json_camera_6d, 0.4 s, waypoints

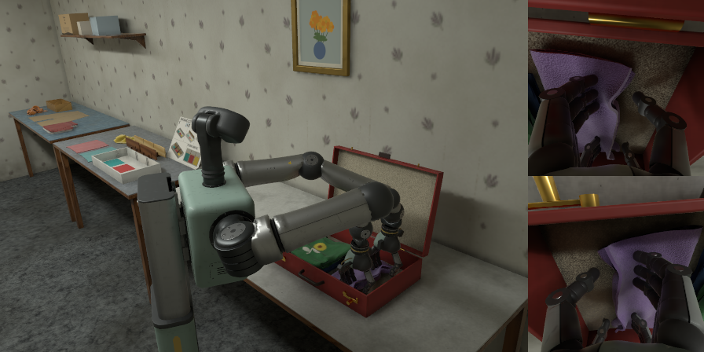R 325 378 1494, 5 90 44, -64 -30 70, 50, tips 0 -34 145, 23 33 146, 0 34 146, -23 33 147. L 440 338 1580, -2 93 38, 64 30 -71, 51, tips 0 34 145, 23 -34 147, 0 -34 147, -23 -32 147. Base. Camera 949, -6 -93 -36
{"right": {"position": [0.325, 0.378, 1.494], "rotation": [-0.763, 0.319, -0.562, -0.644, -0.302, 0.702], "gripper": 0.050, "thumb": [0.000, -0.034, 0.145], "index": [0.023, 0.033, 0.146], "middle": [0.000, 0.034, 0.146], "ring": [-0.023, 0.033, 0.147]}, "left": {"position": [0.440, 0.338, 1.580], "rotation": [0.772, -0.224, 0.595, 0.635, 0.303, -0.710], "gripper": 0.051, "thumb": [0.000, 0.034, 0.145], "index": [0.023, -0.034, 0.147], "middle": [0.000, -0.034, 0.147], "ring": [-0.023, -0.032, 0.147]}, "base": [0.000, 0.000, 0.000]}

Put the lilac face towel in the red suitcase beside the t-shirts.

{"right": {"position": [0.330, 0.377, 1.487], "rotation": [-0.762, 0.321, -0.563, -0.643, -0.269, 0.717], "gripper": 0.053, "thumb": [0.000, -0.037, 0.145], "index": [0.023, 0.035, 0.147], "middle": [0.000, 0.035, 0.146], "ring": [-0.023, 0.035, 0.147]}, "left": {"position": [0.445, 0.337, 1.574], "rotation": [0.773, -0.225, 0.593, 0.634, 0.272, -0.724], "gripper": 0.056, "thumb": [0.000, 0.037, 0.145], "index": [0.023, -0.035, 0.147], "middle": [0.000, -0.036, 0.147], "ring": [-0.023, -0.037, 0.147]}, "base": [0.000, 0.000, 0.000]}
